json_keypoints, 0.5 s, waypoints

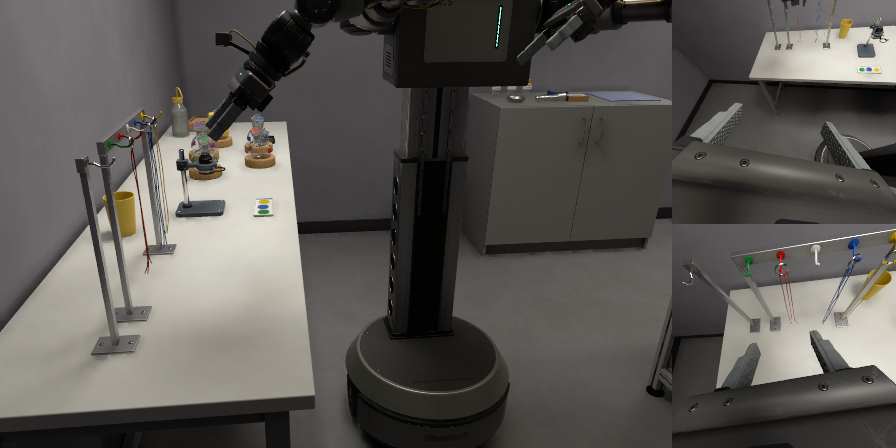R 505 -590 1132, 10 -67 -73, -99 -16 1, 70. L 428 45 1256, 22 -75 -62, -95 -2 -32, 110. Camera 1495 -474 1346, -92 10 -38, 11 99 0
{"right": {"points": [492.7, -510.0, 1220.1, 549.4, -583.4, 1131.7, 460.4, -597.5, 1132.2]}, "left": {"points": [401.2, 135.4, 1330.4, 366.4, 43.3, 1235.9, 489.8, 46.4, 1276.9]}}

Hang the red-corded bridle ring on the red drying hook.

{"done": true}
